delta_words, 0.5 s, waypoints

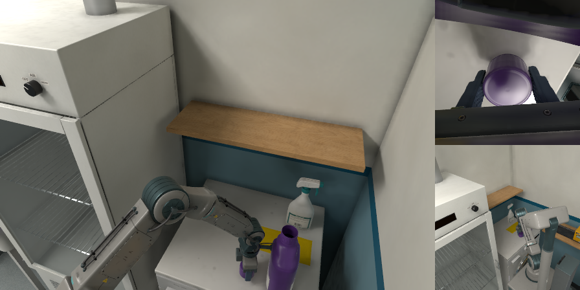R 104 996 585, -1 100 0, 1 0 -100, 57. Camera 1885, 0 59 81, 100 1 0

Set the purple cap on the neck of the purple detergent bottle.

R left 3 up 131 away 4 ccw 30 close 10
